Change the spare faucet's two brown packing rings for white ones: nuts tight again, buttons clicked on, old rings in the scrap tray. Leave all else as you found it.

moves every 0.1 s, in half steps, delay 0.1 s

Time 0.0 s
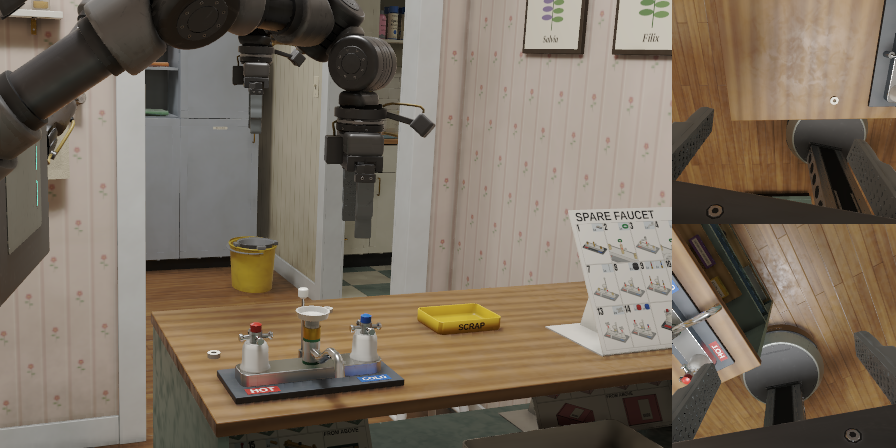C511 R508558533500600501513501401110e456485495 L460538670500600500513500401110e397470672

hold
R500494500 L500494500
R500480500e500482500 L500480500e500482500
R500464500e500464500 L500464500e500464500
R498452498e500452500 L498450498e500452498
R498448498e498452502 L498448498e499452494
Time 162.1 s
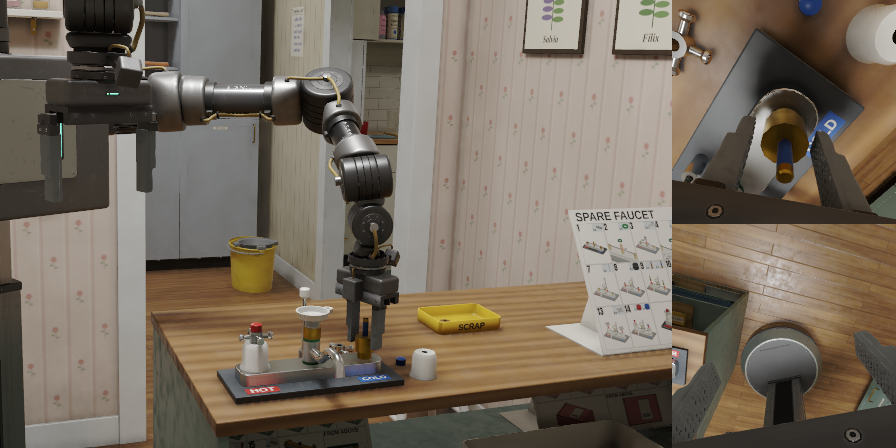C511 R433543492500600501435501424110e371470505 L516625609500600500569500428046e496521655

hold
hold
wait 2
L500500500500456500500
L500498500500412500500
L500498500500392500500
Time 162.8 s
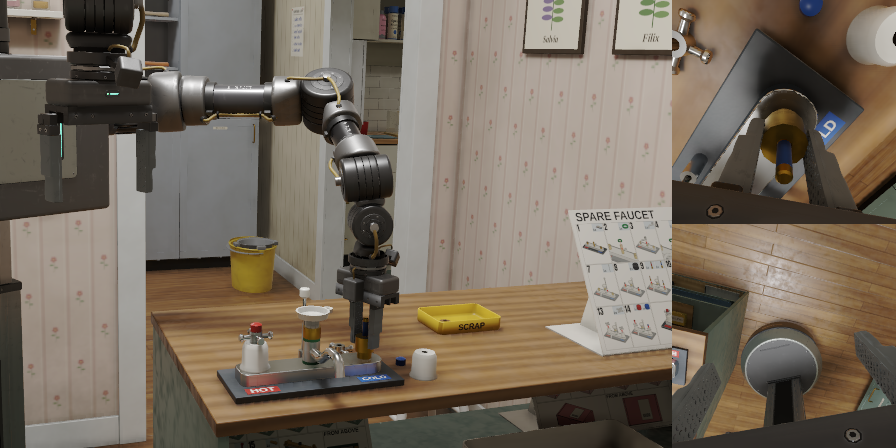C511 R433543492500600501435501424110e371470505 L516625609500600500575500434032e496522656

L500498500500392500500
L500498500500390500500
L498498500500392500500
L498498500500392500500
L498498500500390500500e499514506
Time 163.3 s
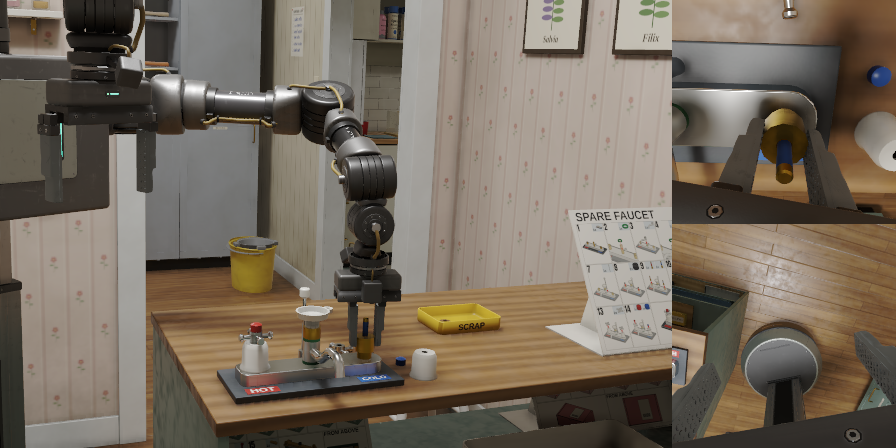C511 R433543492500600501435501424110e371470505 L516625608500600500596500527032e496527658

L498498500500390500500
L498498500500392500500
L498498500498392500500
L498498500498392500500e501512506
L498498500500390500500
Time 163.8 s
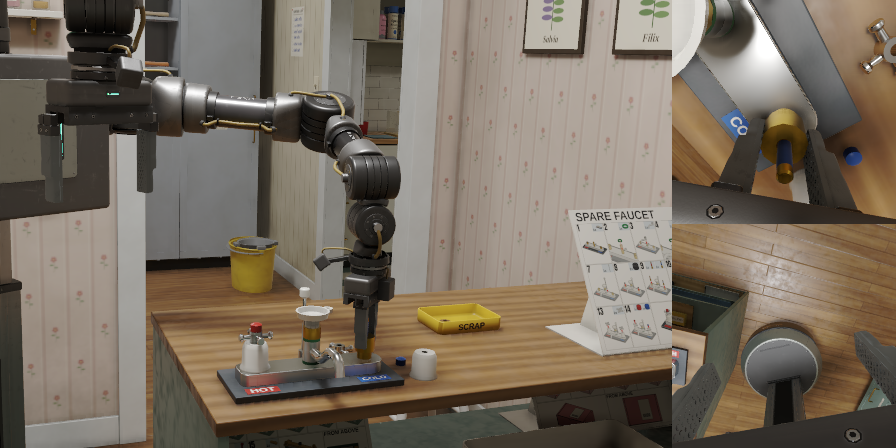C511 R433543492500600501435501424110e371470505 L516625609500600500529500596032e496531660

L498498500500392500500
L498498498498392500500e499504506
L498498498500390500500e498496502
L498498498500390500500
L498498498500392498500e499498504
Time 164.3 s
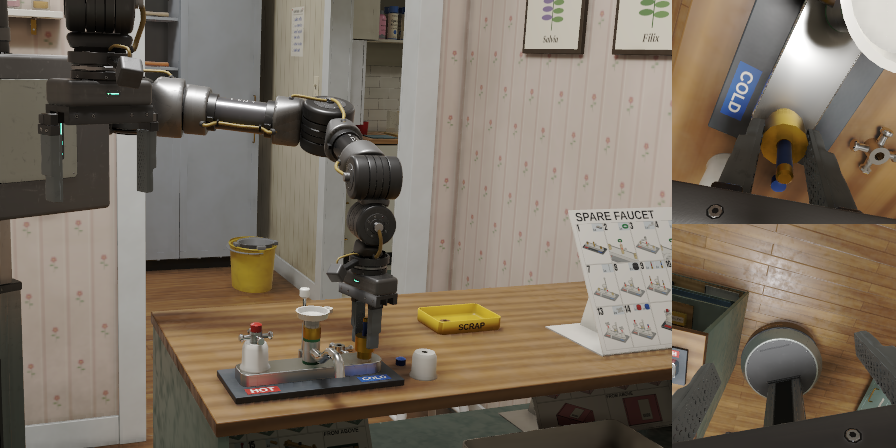C511 R433543492500600501435501424110e371470505 L516625609500600500435500576032e495533660

L498498498500392498500
L498498498500390500500e500502500
L498498498500390500500e500492498
L498498498500392498500
L500498498500390498500e500494500
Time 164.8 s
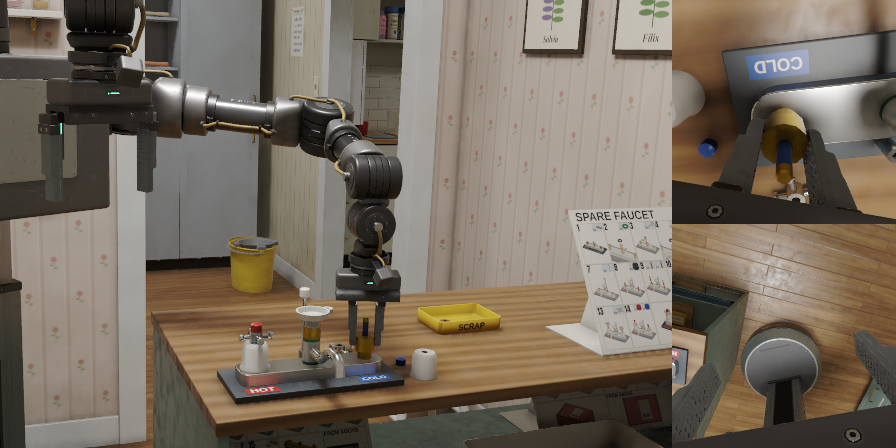C511 R433543492500600501435501424110e371470505 L516625609500600500401500487032e495533660

L500498498500390498500
L500500498500392500500
L500498500500398498500e500510502
L500500500500432498500
L500500500500470500514
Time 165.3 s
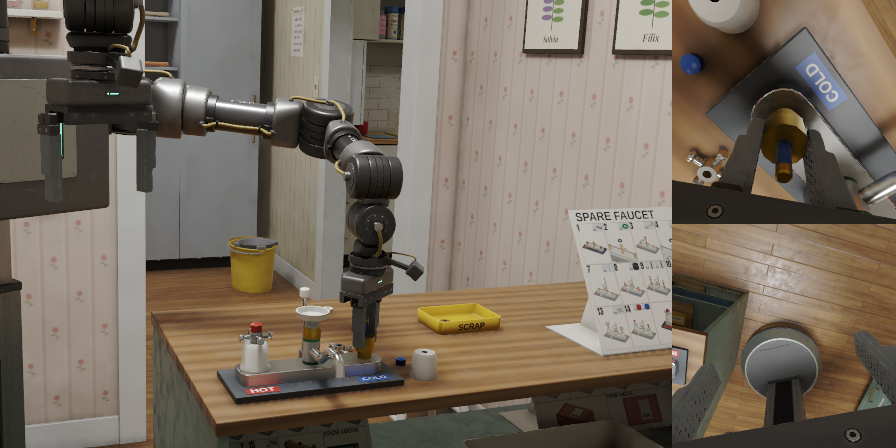C511 R433543492500600501435501424110e371470505 L516625609500600500456500410032e495534661

hold
L500500500500496498500
hold
hold
L500498500
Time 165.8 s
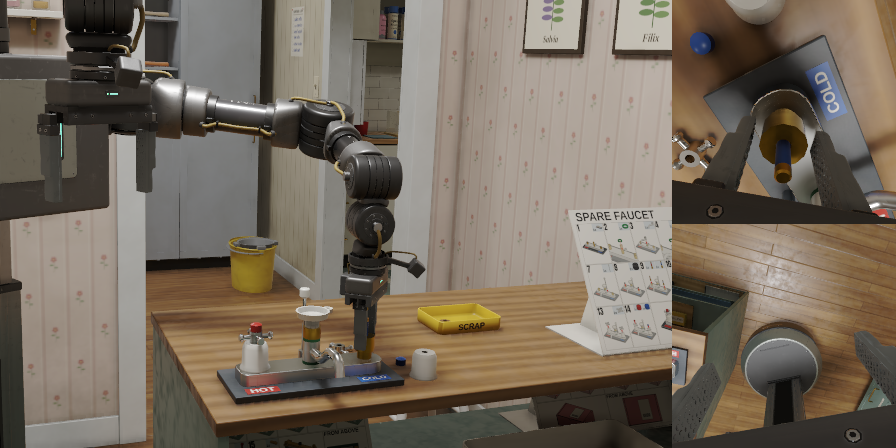C511 R433543492500600501435501424110e371470505 L516625609500600500470500405046e495535661

hold
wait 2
L500500500500544500500
L500500500500590500500
L498500500500608500500e503482494
L498500500500610500500
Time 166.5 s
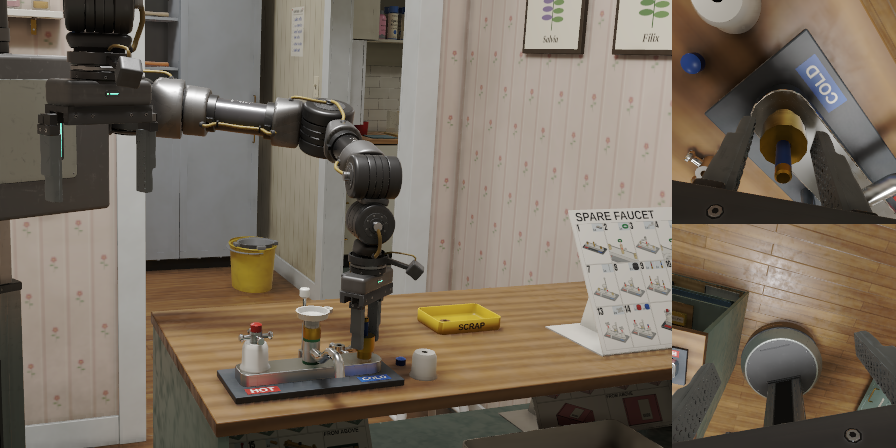C511 R433543492500600501435501424110e371470505 L516625609500600500442500419046e495534661

L500498500500610500500
L500500500500610500500
L500500500502610500500
L500500500502610500500e499480490
L500498498500608500500
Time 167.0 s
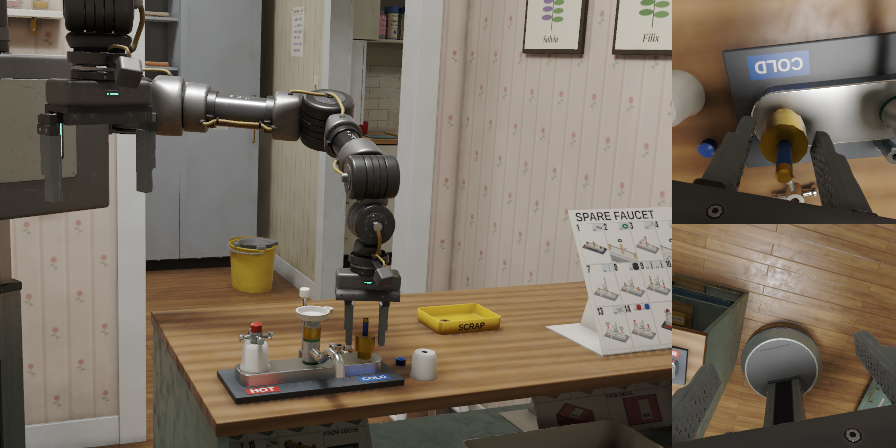C511 R433543492500600501435501424110e371470505 L516625609500600500400500506046e496530659

L500498500500608500500
L498500502500608500500
L500500500500610500500e501478492
L500500500500608500500
L500498500500608500500
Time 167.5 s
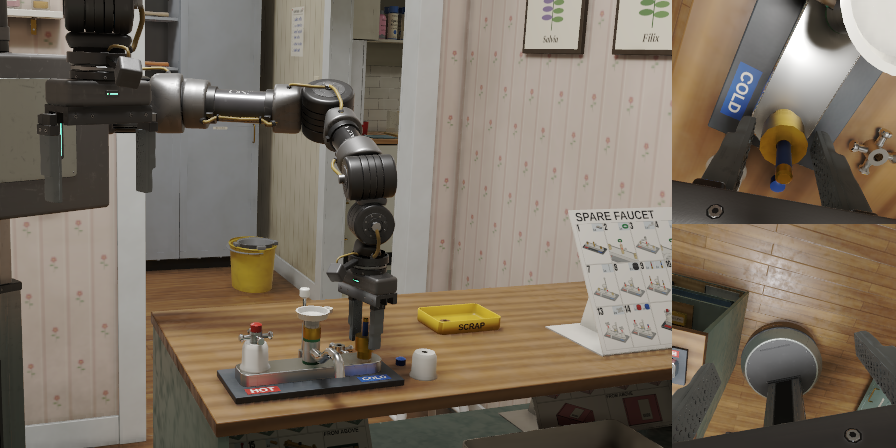C511 R433543492500600501435501424110e371470505 L516625609500600500451500587046e496525657

L500498500500610500500
L498500500500610500500e499496496
L500498500500610500500
L500500500500608500500e503500506
L500500500498610500500
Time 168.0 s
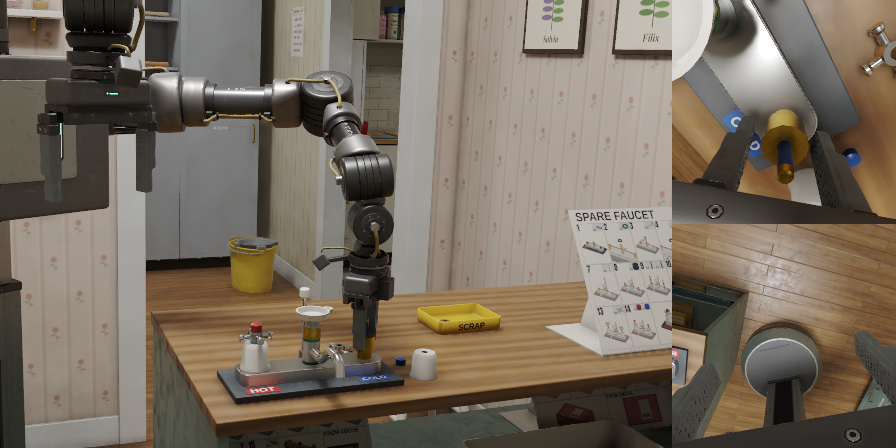C511 R433543492500600501435501424110e371470505 L516625609500600501546500589046e496522656

L500500500500610500500e500504502
L500500500500608500500
L498500500500610500500e500502502
L500498500500608500500
L500500500500610500500e500500498
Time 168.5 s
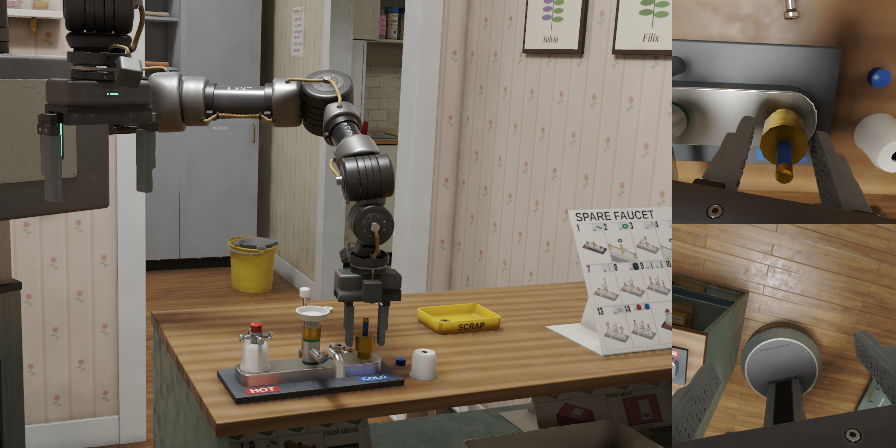C511 R433543492500600501435501424110e371470505 L516625608500600500600500509046e496522656

L500498500500610500500
L498500500500602500500
L500498500500566500500
L500500500500530500477
L500500498500508500500
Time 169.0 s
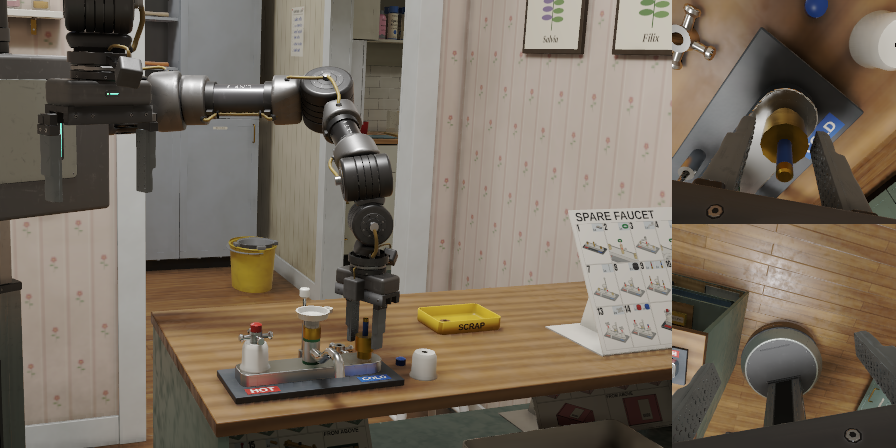C511 R433543492500600501435501424110e371470505 L516625609500600500570500429046e495520655

L500500500500504500500
hold
hold
hold
hold
L500500500500454500500
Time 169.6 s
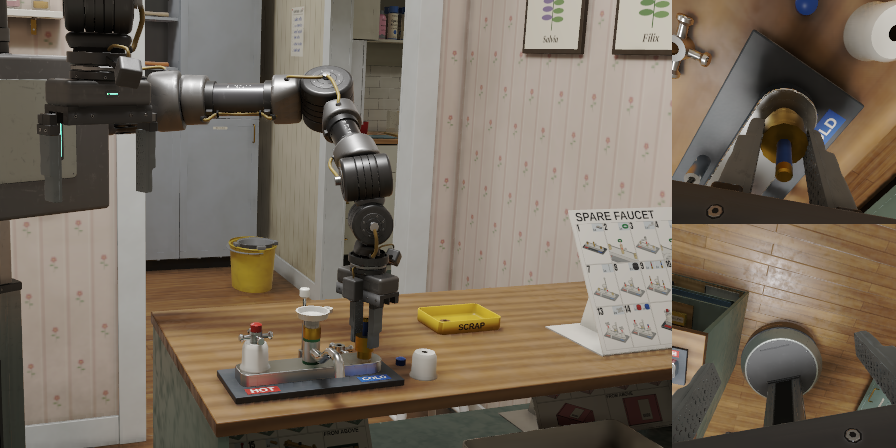C511 R433543492500600501435501424110e371470505 L516624609500600500567500426032e495520655

L500500500500410500500
L500500500500394500500
L500500500500392500500
L500500500500390500500
L498500500500390500500
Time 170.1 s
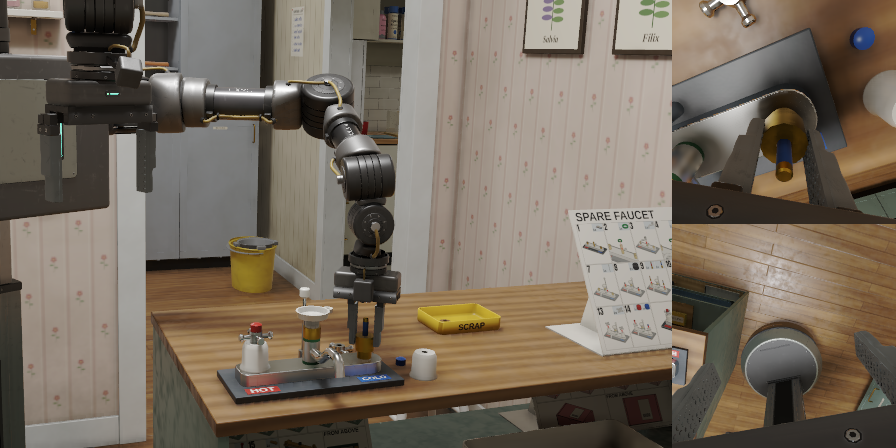C511 R433543492500600501435501424110e371470505 L516624608500600500599500487032e496524657

L498500500500390500500
L498500500500390500500
L498500500500392500500
L498500500500390500500
L498500500500392500500
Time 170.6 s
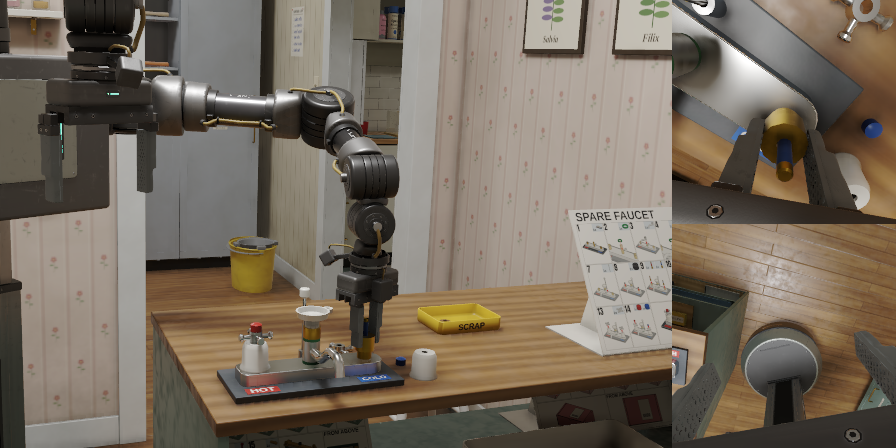C511 R433543492500600501435501424110e371470505 L516624609500600500564500577032e496530659

L498500500500390500500e499510504
L498500500500392500500
L498500500500390500500
L498500500500390500500e499502504
L498500498500390500500
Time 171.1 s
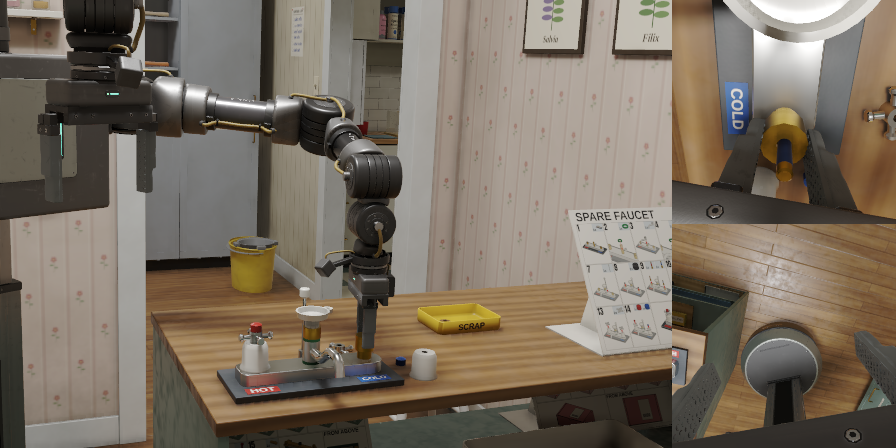C511 R433543492500600501435501424110e371470505 L516624609500600500470500595032e495533660

L498500498500390500500e498500502
L498500498500390500500e500494498
L498500498500390500500
L498500498500390500500e500500500
L498500498500390500500e500498500
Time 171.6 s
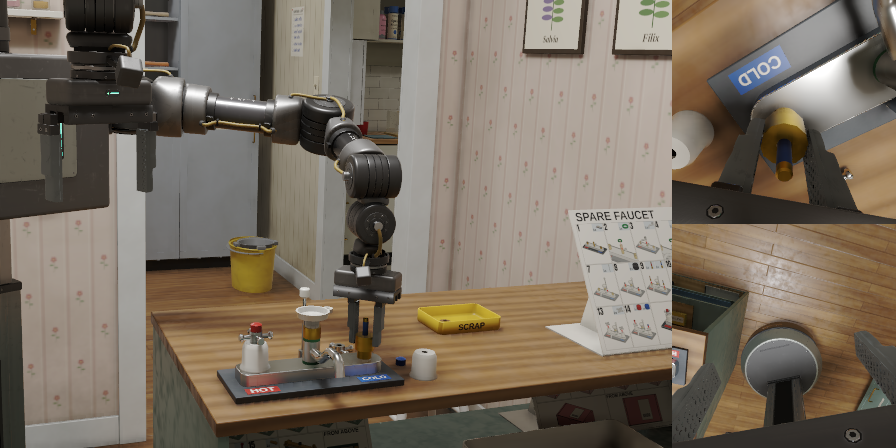C511 R433543492500600501435501424110e371470505 L516624609500600500404500526032e495533660

L498500498500392500500
L500500498500390500500e500496498
L500500498500390500500
L500500498500390500500
L500500498500398500500
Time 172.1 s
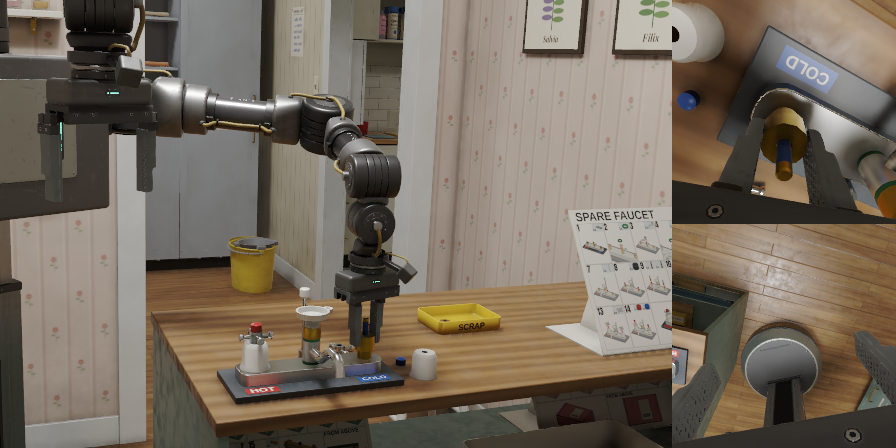C511 R433543492500600501435501424110e371470505 L516624609500600500426500433032e495533660

L500500500500434500500
L500500500500470500514
hold
L500500500500496500500
hold
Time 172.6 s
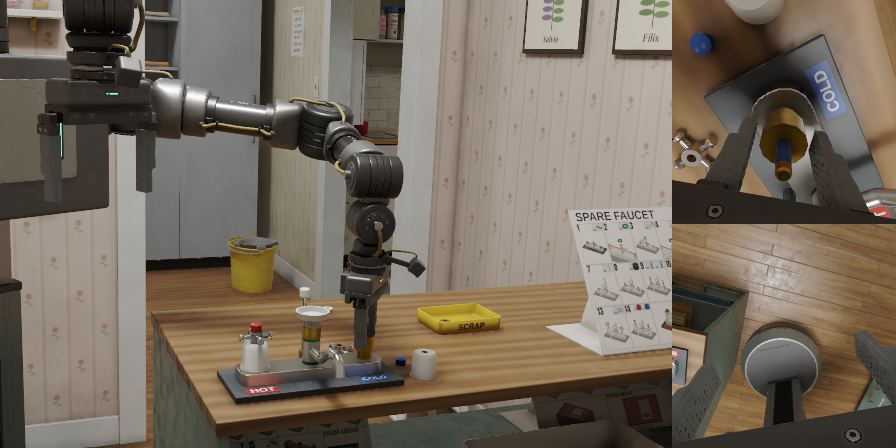C511 R433543492500600501435501424110e371470505 L516624609500600500469500405046e495535661

hold
hold
hold
L500500500500546500500e500486500
L500500500500590500500
L500498498500608500500
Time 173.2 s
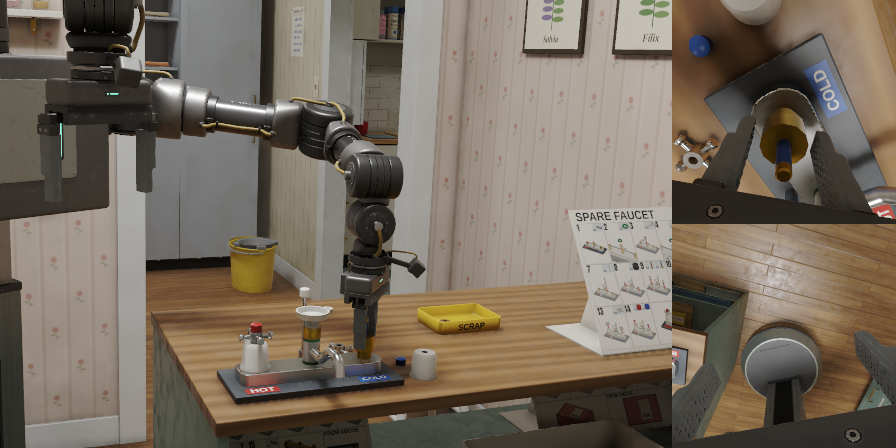C511 R433543492500600501435501424110e371470505 L516624609500600500458500409046e495535661

L500498498500610500500
L500498498500610500500e499484496
L498500500500610500500
L500500500500610498500e501480496
L500500500500610498500
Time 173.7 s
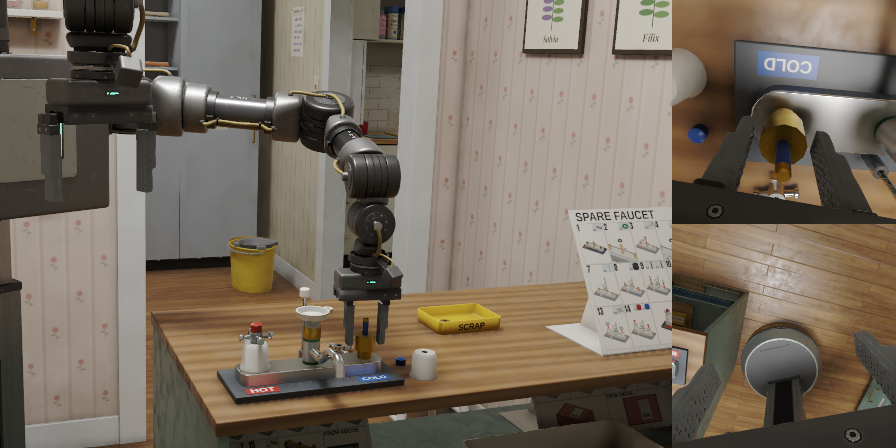C511 R433543492500600501435501424110e371470505 L516624608500600500403500476046e496531660

L500498500500610500500
L500498500500612500500
L500500502500612500500e501480494
L498500500500610500500
L500500500500610500500
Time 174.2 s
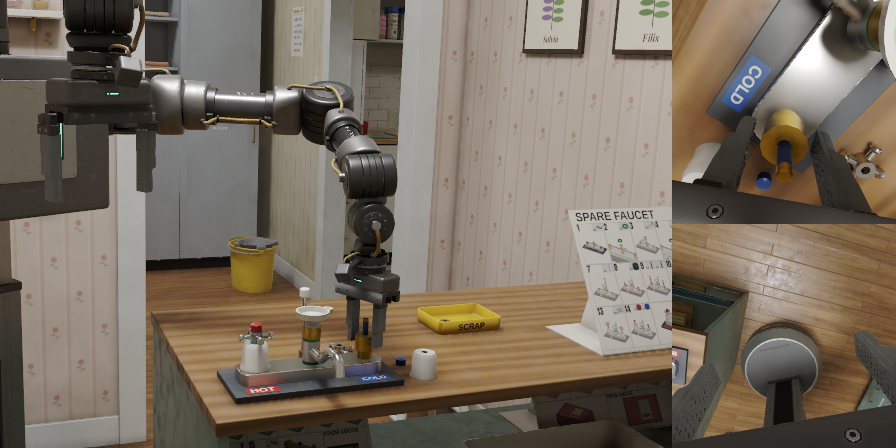C511 R433543492500600501435501424110e371470505 L516624609500600500436500577046e496526658

L500500500500608500500
L500498500500610498500
L500498500500610498500
L498500500500610500500e499496496
L500500500500602500500e500502500
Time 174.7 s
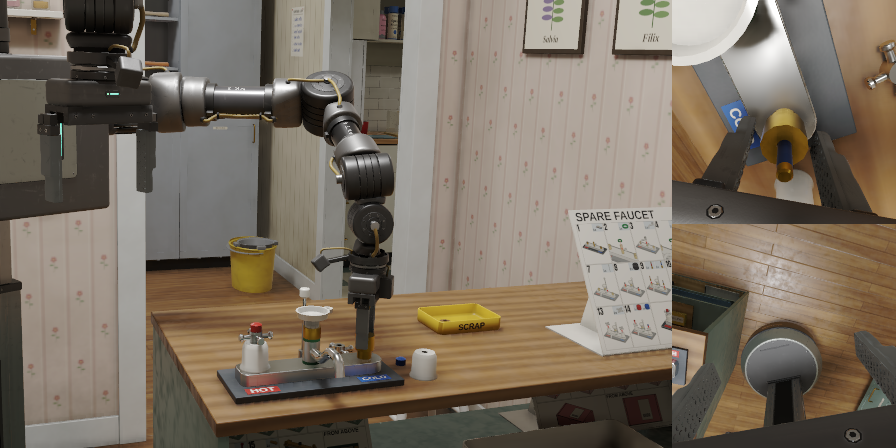C511 R433543492500600501435501424110e371470505 L516624609500600500531500595046e496522656

L500500500500568500500
L500500500500530500477
hold
L500498500500502500500
hold
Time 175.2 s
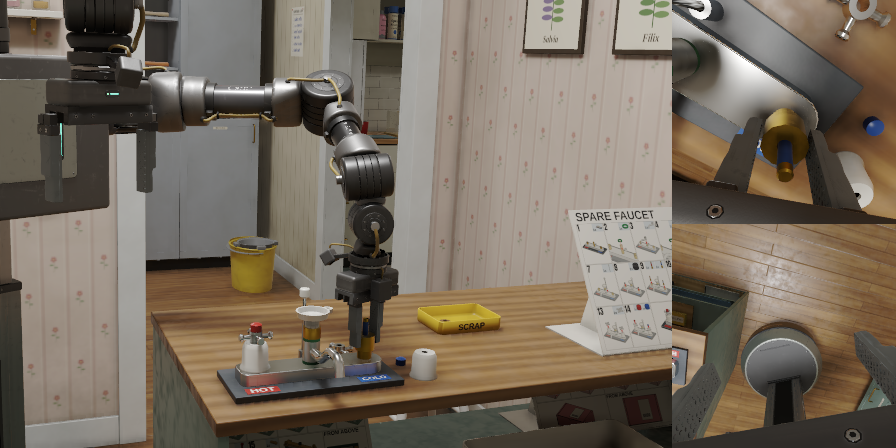C511 R433543492500600501435501424110e371470505 L516624609500600500574500568033e496522656

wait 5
L498496500
hold
hold
L498496498500458500500
L498496498500416500500
L498496498500398500500
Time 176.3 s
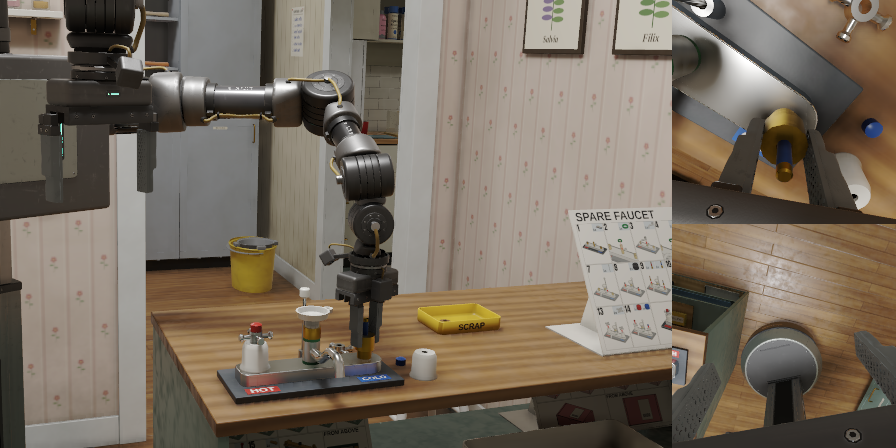C511 R433543492500600501435501424110e371470505 L516624609500600500566500575032e496523656

L498496498500396500500
L498496498500394500500
L498496498500396500500
L498496500500398500500
L498496500500396500500e501510504
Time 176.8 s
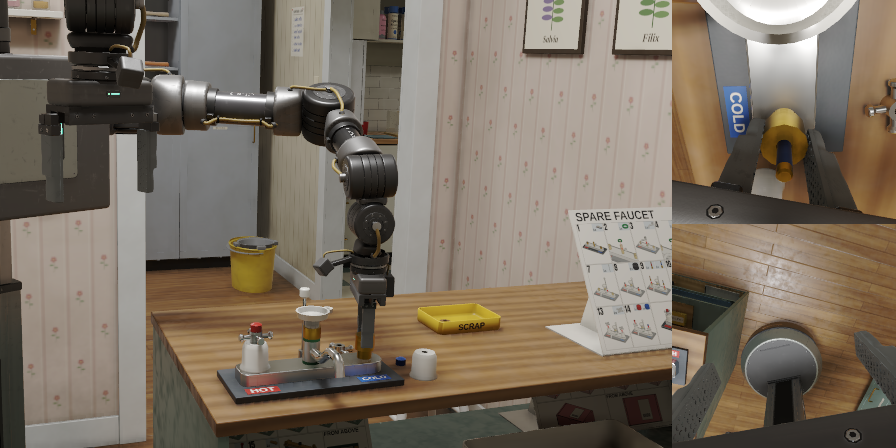C511 R434543492500600501435501424110e371470505 L516624609500600500478500598032e496528659

L498496498500396500500
L498496498500398500500
L498496498500396500500
L498494498500394500500e498500502
L498494498498396500500e502492500
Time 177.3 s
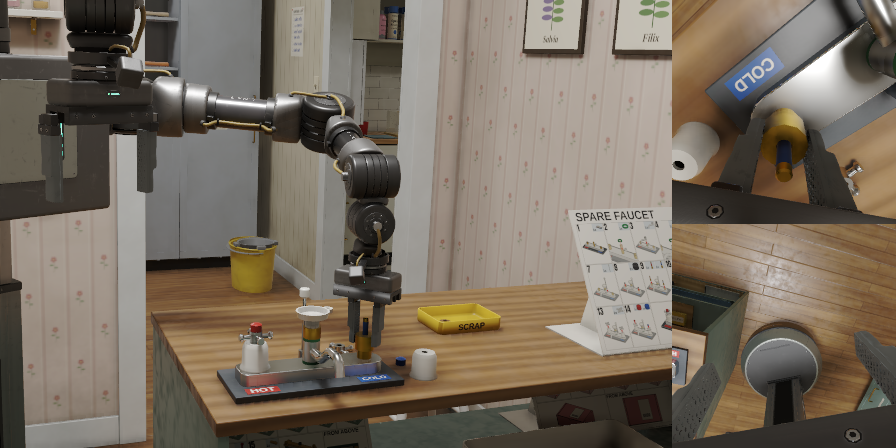C511 R434543492500600501435501424110e371470505 L516624609500600500408500539032e495532660

L498494498500396500500
L498492498500396500500e498494502
L498492498498398500500e501494504
L498490498500396500500e498494502
L498490498500404500500e500490498
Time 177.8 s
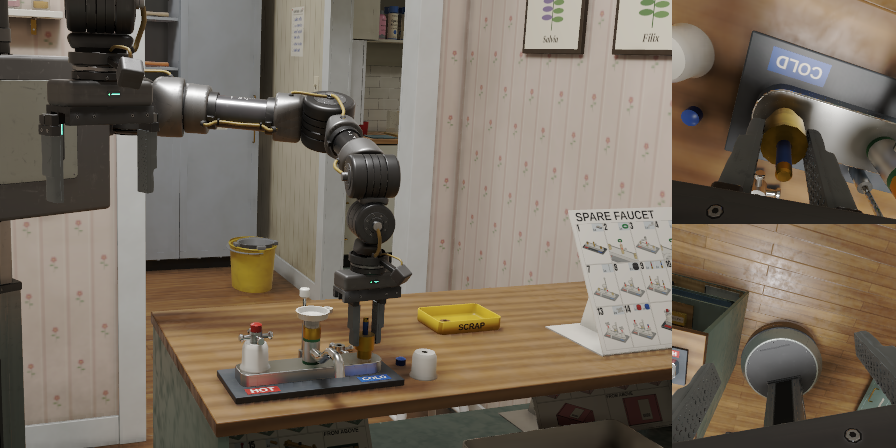C511 R434543492500600501435501424110e371470505 L516624609500600500415500448032e496531660

L498490498500438500500
hold
L498502500500496500500
L500502500
L500498500
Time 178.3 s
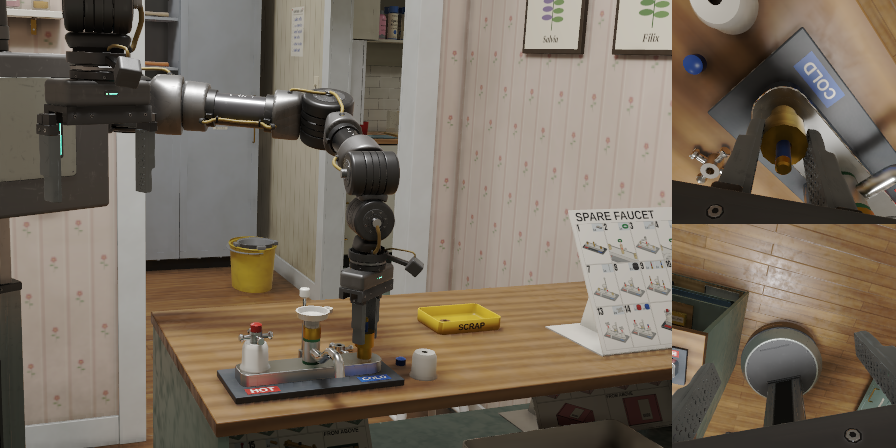C511 R433543492500600501435501424110e371470504 L516623608500600501447501415032e496530659

L498478500
Re500500502 L498454500e501466510
L498426500e499434508
L501412506500500500500e497430508
L505420522
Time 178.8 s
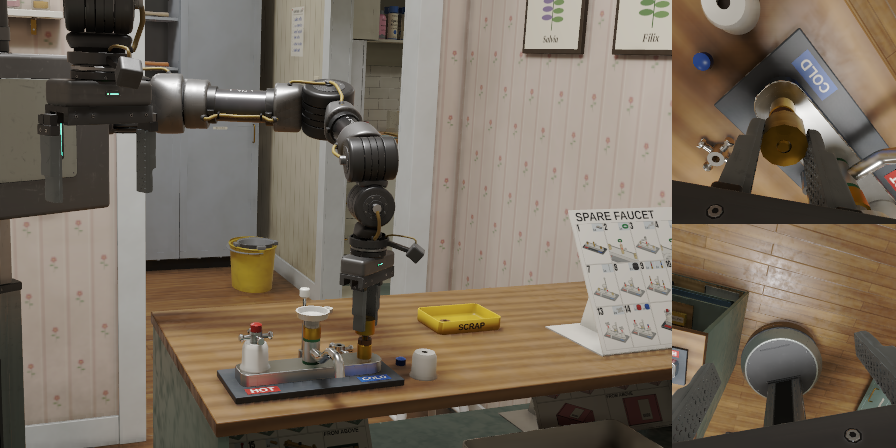C511 R433543492500600501435501424110e371470505 L516615608500600500447500415032e496523661

L511448541
L516498560
L521536572
L522570576
L519582570
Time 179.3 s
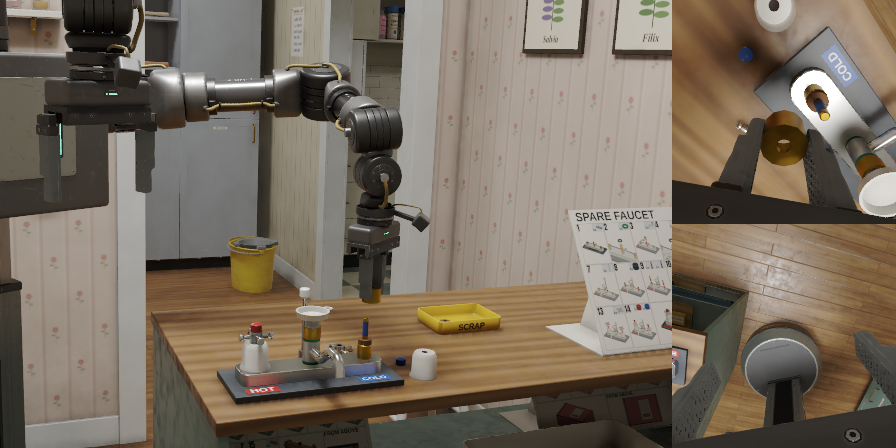C511 R433543492500600501435501424110e371470504 L519607620500600500447500415032e494518671

L517588568
L516582562
L515576555
L511564539
L505548522
